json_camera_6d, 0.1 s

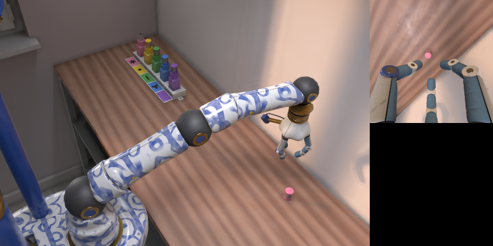R 330 89 1215, 1 71 70, 77 -46 45, 40, tips 0 -28 147, 24 14 147, -24 14 146. Base. Camera 1110, 1 -73 -69
{"arm": {"position": [0.330, 0.089, 1.215], "rotation": [-0.641, -0.532, 0.554, 0.768, -0.456, 0.450], "gripper": 0.040, "thumb": [0.000, -0.028, 0.147], "index": [0.024, 0.014, 0.147], "middle": [-0.024, 0.014, 0.146]}, "base": [0.000, 0.000, 0.000]}

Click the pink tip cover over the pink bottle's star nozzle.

{"arm": {"position": [0.330, 0.089, 1.215], "rotation": [-0.641, -0.531, 0.555, 0.768, -0.456, 0.450], "gripper": 0.040, "thumb": [0.000, -0.028, 0.146], "index": [0.024, 0.014, 0.147], "middle": [-0.024, 0.014, 0.147]}, "base": [0.000, -0.021, 0.000]}
